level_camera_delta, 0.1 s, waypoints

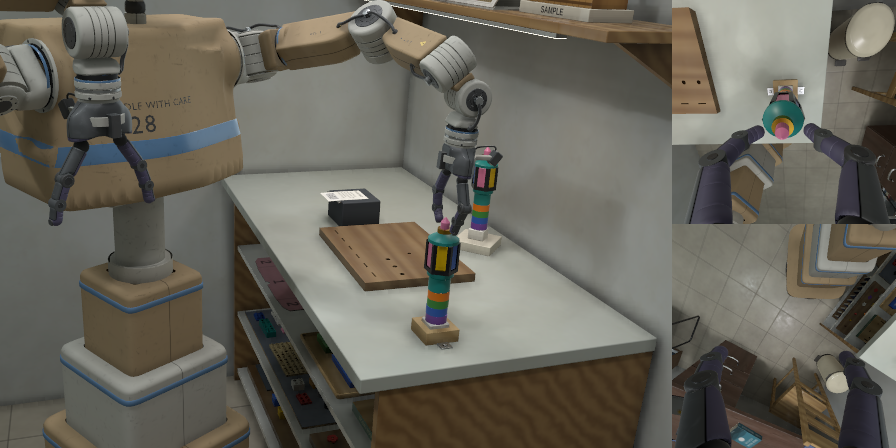R -309 347 1017, 0 100 0, 66 0 75, 126, tips 0 -74 146, 0 74 147. L 228 460 1338, -6 100 2, 32 4 -95, 45, tips 0 31 146, 0 -31 147. Base. Camera 701, 2 34 94, 100 -5 0

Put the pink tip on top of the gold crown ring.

R500500499 L500500500500500500501t500501500i500500500 B500500500
